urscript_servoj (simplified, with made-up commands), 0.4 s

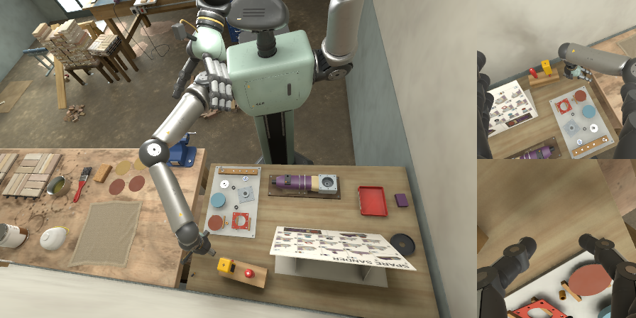R joints 99 37 -127 70 -67 16 -107, 603 -385 55, -6 -7 -100, -65 -76 9, 43, tips 0 -30 148, 23 103 129, 0 31 150, -23 103 129. L joints 163 -1 -82 80 -77 25 -120, 388 -188 707, 69 -38 -61, -58 -80 -15, 126, tips 0 76 145, 23 -74 147, 0 -74 147, -23 -74 147. Torso joints 794. Base. Camera 792 -35 1087, -50 -15 -85, 6 98 -21
right: servoj([1.7308, 0.6516, -2.2184, 1.2142, -1.1756, 0.2762, -1.8623])
right: rq_move(169)
right: set_thumb([0.000, -0.030, 0.148])
right: set_index([0.023, 0.103, 0.129])
right: set_middle([0.000, 0.031, 0.150])
right: set_ring([-0.023, 0.103, 0.129])
left: servoj([2.8493, -0.0109, -1.4275, 1.3983, -1.3520, 0.4297, -2.0877])
left: rq_move(0)
left: set_thumb([0.000, 0.076, 0.145])
left: set_index([0.023, -0.074, 0.147])
left: set_middle([0.000, -0.074, 0.147])
left: set_ring([-0.023, -0.074, 0.147])
set_torso([0.794])
set_base([0.000, 0.000, 0.0000])

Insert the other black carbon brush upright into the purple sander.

right: rq_move(0)
right: set_thumb([0.000, -0.076, 0.144])
right: set_middle([0.000, 0.074, 0.147])
set_base([0.000, 0.000, -0.0002])
